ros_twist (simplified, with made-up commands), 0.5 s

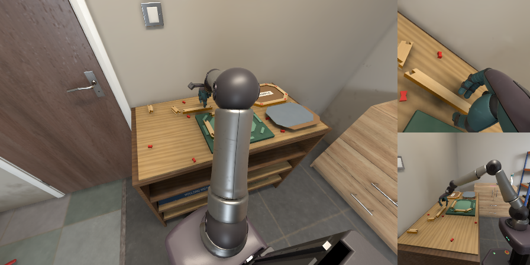R 628 -267 82, 0 -1 -100, 97 -25 0, 34, tips 15 22 124, 24 71 125, 6 72 126, -10 40 66, -21 39 59. Base. Camera 12 114 603, 59 -34 -73, -49 -87 0

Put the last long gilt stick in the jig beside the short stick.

twist: {linear: {x: 0.012, y: 0.008, z: -0.009}, angular: {x: 0.01, y: 0.00, z: 0.00}}
gripper: {position: 0.034}
thumb: {thumb_x: 0.000, thumb_y: 0.000, thumb_z: 0.000}
index: {index_x: 0.000, index_y: 0.000, index_z: 0.000}
middle: {middle_x: 0.000, middle_y: 0.000, middle_z: 0.000}
ring: {ring_x: 0.000, ring_y: 0.000, ring_z: 0.000}
little: {little_x: 0.000, little_y: 0.000, little_z: 0.000}
cmd_vel: {linear: {x: 0.000, y: 0.000}, angular: {z: 0.000}}
